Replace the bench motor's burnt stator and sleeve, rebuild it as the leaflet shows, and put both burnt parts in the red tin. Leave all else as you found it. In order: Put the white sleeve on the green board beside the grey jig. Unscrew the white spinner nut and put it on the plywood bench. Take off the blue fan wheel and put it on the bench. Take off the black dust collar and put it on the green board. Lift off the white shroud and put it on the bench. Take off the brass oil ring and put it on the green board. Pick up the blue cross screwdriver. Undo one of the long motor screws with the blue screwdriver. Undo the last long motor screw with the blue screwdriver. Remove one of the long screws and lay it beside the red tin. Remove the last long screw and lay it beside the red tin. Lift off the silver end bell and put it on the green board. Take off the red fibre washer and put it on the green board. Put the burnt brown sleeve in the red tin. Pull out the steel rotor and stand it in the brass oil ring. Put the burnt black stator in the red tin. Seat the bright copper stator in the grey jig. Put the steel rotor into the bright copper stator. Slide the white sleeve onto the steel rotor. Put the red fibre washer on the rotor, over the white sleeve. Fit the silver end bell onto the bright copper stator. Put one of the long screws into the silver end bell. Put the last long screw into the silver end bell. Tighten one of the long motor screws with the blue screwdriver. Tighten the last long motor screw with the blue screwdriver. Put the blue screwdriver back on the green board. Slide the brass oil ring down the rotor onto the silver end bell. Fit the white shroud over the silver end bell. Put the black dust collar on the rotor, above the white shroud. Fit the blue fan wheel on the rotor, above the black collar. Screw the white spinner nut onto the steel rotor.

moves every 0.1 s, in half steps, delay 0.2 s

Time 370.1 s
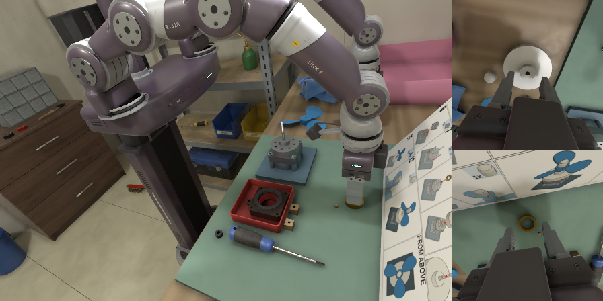C535 R546611345500600500454500411053e496508363 L580608418500600500455500411049e532503441

R498522501
R498544501
R498544501
R498526501
R498512501
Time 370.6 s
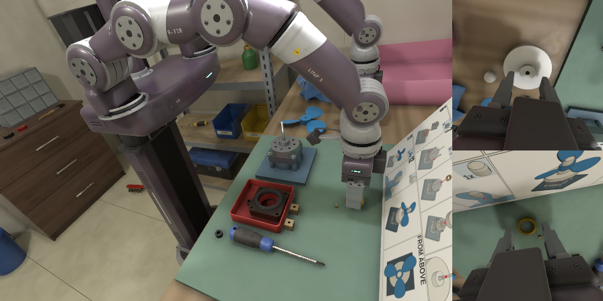C535 R546616345499600500454500411053e496512363 L580608418500600500455500411049e532503441

hold
hold
R497498499500500500460
R497498499500500500460
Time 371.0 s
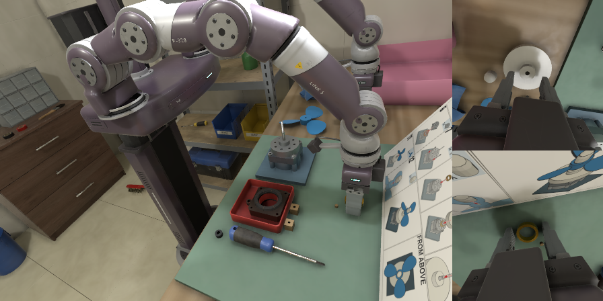C535 R546620345500600500454500411053e497516362 L580608418500600500455500411049e532503441

R498498501500500500460
R498498501500500500490
R498498501500500500490
R497498502500500500490
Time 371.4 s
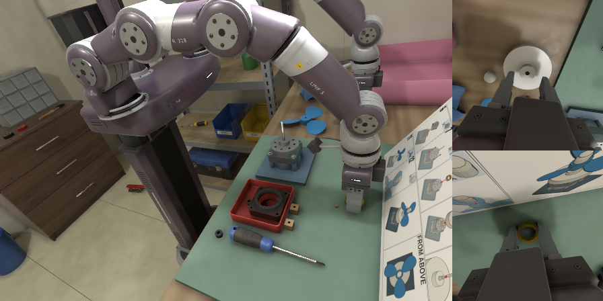C535 R546620345500600500454500411038e497516362 L580608418500600500455500411049e532503441

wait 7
R496496500
hold
hold
hold
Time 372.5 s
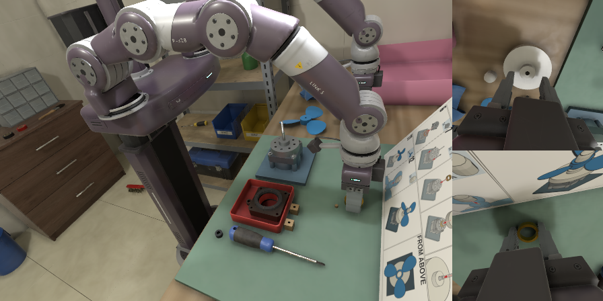C535 R545620345499600500454499411038e497515362 L580608418500600500455500411049e532503441

R498482501
R496462505
R483440523
R469428543
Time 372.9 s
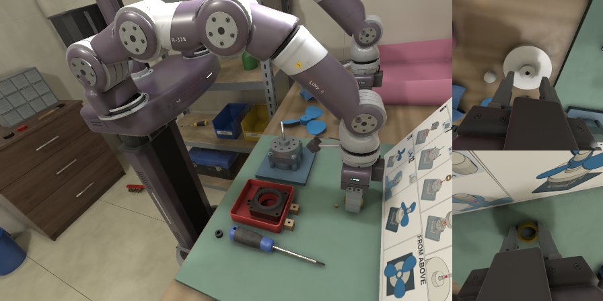C535 R545618345499600500454499411038e497514363 L580608418500600500455500411049e532503441

R457424559 L497498502
R452428566
R451432567
R452432569
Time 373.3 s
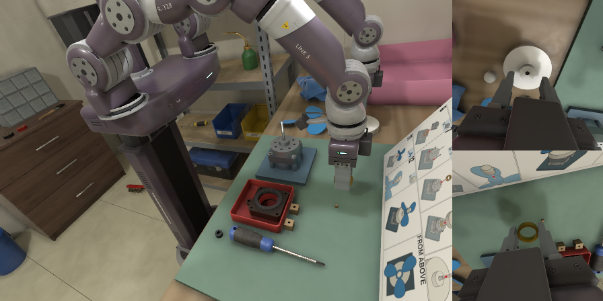C535 R540605353500600499454500411038e494497367 L580608418500600500455500411049e532503441

R452432569
R452432569
R450432570
R450438570
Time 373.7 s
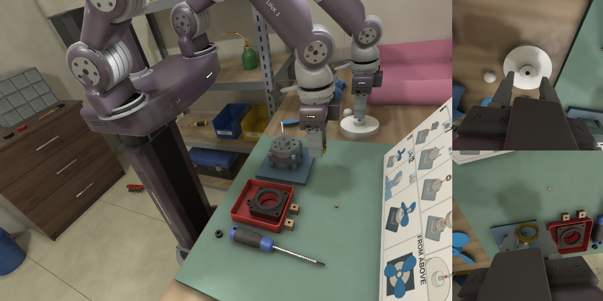C535 R531591367500600499454499411038e487480376 L580608418500600500455500411049e532504441

R446460574
R447486573
R465500547
R484500521
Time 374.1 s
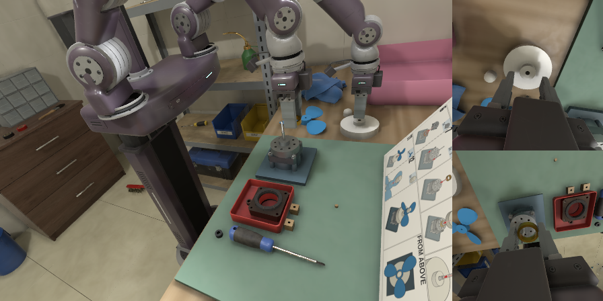C535 R519579383500600499454499411038e476466387 L580608418500600500455500411049e532504441

hold
hold
R497522499 L499522498
R497546499499500498500 L500544500
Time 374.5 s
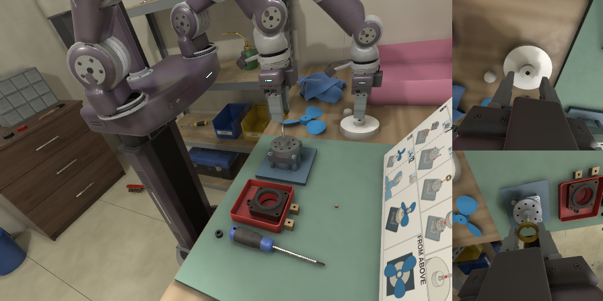C535 R516579388500600500454499411038e475466388 L580608418500600500455500411049e532504441

R497554499496500493500 L500542500
R497550499494500485500 L498526501
R494548501492500482500 L496512500
R492544502492500482500 L496504500500500500460
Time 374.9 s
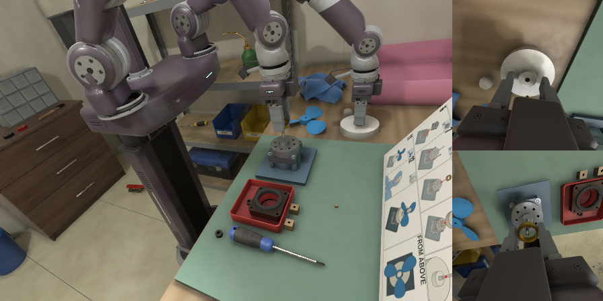C535 R516588388502600498454499411038e480471389 L580615418500600500455500411049e534511440

R495532503 L497498499500500500460
R498518504 L499498498500500500460
R500510500 L500498500500500500490
R502506496 L498498501500500500490
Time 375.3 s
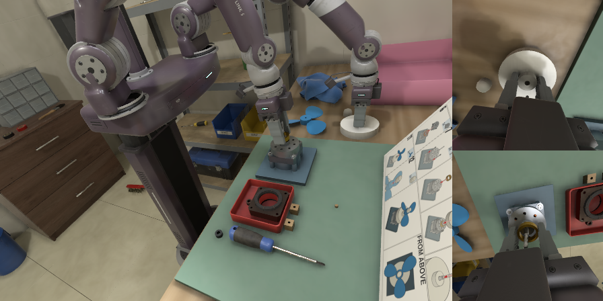C535 R516596388512599494454500411038e481476391 L580617418499600500455500411033e534511440

R502508495501500506500 L498498501499500498490
R498512497505500513500
R497510499509500516500 L499498498500500500500
R498508501509500516500
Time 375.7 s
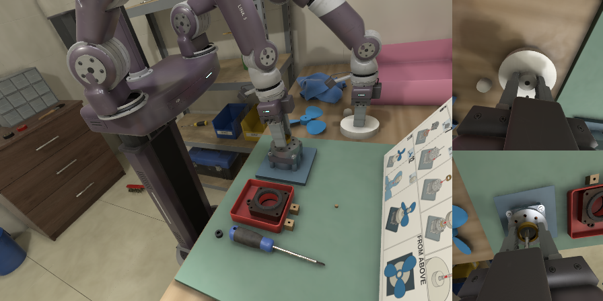C535 R516598387510599494454499411038e483477390 L580617418500600500455500411033e534511440

R498504501
hold
R497500499500500500500
hold
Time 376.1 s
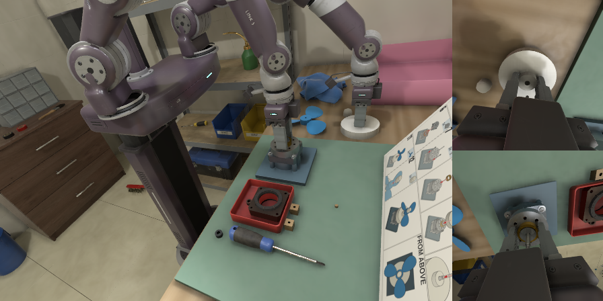C535 R516600388500600500455500411038e486479388 L580617418500600500455500411033e534511440

hold
R497502499500500500510 L498478501
L492456498
L470436487
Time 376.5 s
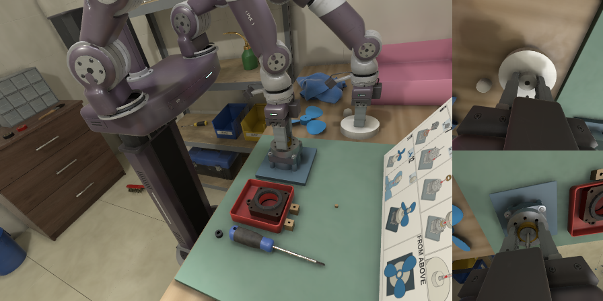C535 R516600388500600500455500411038e486480388 L580617418500600500455500411033e534511440

R497494499 L444428474
R497464499 L423426465
R496430500500500500484 L414430461
R490408494 L410432459
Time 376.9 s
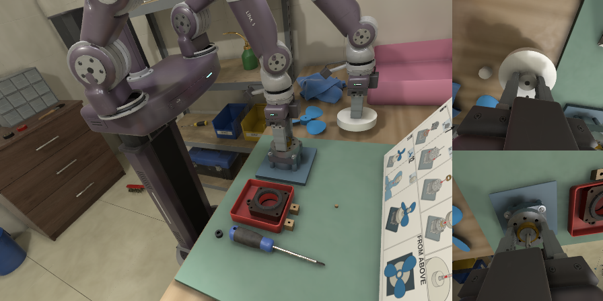C535 R516600388499600500455500411048e486480388 L575605415501600500455500411033e530499439

R479406484500500500500 L411434461
R459432461 L411434461
R440468439500500500500 L411434461
R430504429 L412436458
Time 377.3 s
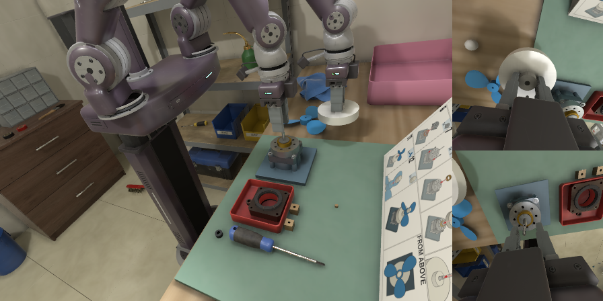C535 R514583386500600500455500411032e477467387 L557591407501600500455500411033e517483435

R426526427 L412436458
R427540428 L410442459
R428542430 L406454459
R426542429 L402476457
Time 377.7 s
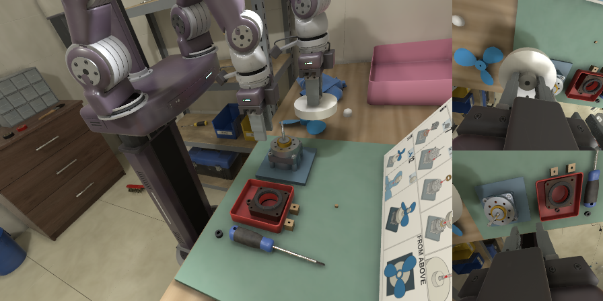C535 R501582373501600501455501411032e470463379 L539578398501600500455500411033e504471433

R426542429 L405498457
R426542429 L437506474
R428542430 L476502490
R428542430
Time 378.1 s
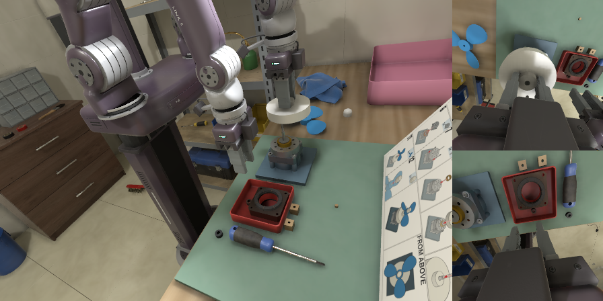C535 R485592356500600501455501411032e468468363 L518573389500600500455500411033e491466430

R430544434497500502500e483538418 Le502502499
R435558442e495550411 Le500502500
R449568458
R469552478
